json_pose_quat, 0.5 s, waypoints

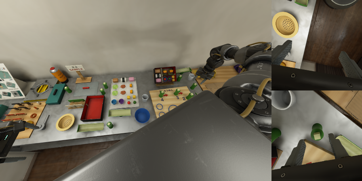R 305 -770 101, 0 1 -100, -91 -41 -1, 54. L 380 359 253, 0 0 -100, -94 35 0, 110. Base. Camera 113 -35 711, 50 -28 -82, -49 -87 0
{"right": {"position": [0.305, -0.770, 0.101], "rotation": [0.003, -0.839, 0.544, 0.001], "gripper": 0.054}, "left": {"position": [0.380, 0.359, 0.253], "rotation": [0.002, 0.572, -0.821, 0.000], "gripper": 0.110}, "base": [0.000, 0.000, 0.000]}

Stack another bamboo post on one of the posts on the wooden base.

{"right": {"position": [0.301, -0.767, 0.031], "rotation": [0.002, -0.839, 0.544, 0.000]}}
